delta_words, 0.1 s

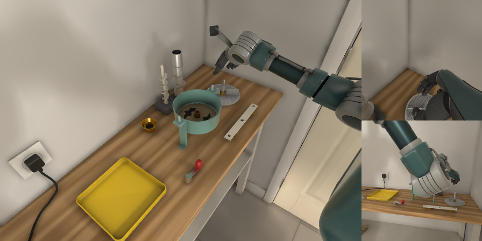R 116 493 754, -43 87 24, 43 -4 90, 32, tips 15 24 124, 24 70 125, 7 70 125, -10 40 66, -22 39 60. Base. Camera 640, -3 71 70, 100 4 0

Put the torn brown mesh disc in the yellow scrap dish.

R left 40 up 18 near 31 tipnear 1 ccw 4 tipright 2 open 1t500500501i500500500m500500500r500500500l501501499 B500500500
